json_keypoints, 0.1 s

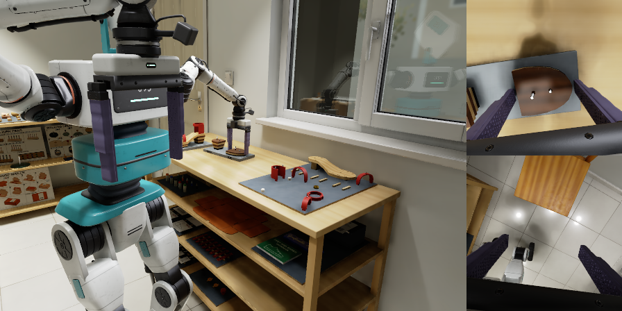R 459 -276 319, 0 0 -100, 0 -100 0, 128. L -8 742 41, -1 0 -100, 98 -18 -1, 107. Base. Camera 845 -608 472, -53 80 -28, 83 55 1
{"right": {"points": [458.9, -276.6, 438.9, 458.9, -202.5, 318.9, 458.8, -350.5, 318.8]}, "left": {"points": [-7.5, 742.2, 161.0, 54.1, 730.2, 40.7, -70.5, 753.2, 41.3]}, "base": [0.0, 0.0, 0.000]}

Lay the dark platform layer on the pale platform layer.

{"right": {"points": [458.9, -276.3, 439.0, 458.9, -202.2, 319.0, 458.8, -350.2, 318.9]}, "left": {"points": [-7.7, 742.4, 164.0, 54.1, 730.2, 43.8, -70.5, 753.2, 44.2]}, "base": [-0.1, 0.0, 0.000]}
